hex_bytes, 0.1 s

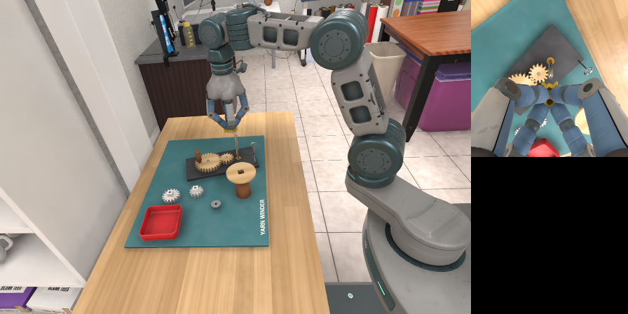R -63 431 709, 0 100 0, 18 0 -98, 11, tips 0 -15 156, 15 0 156, 0 15 156, -15 0 156. Base. Camera 607, -7 62 78, 99 10 0

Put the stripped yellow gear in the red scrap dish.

7268BF805800800800FFF800800800800800800800800800800800800800800800
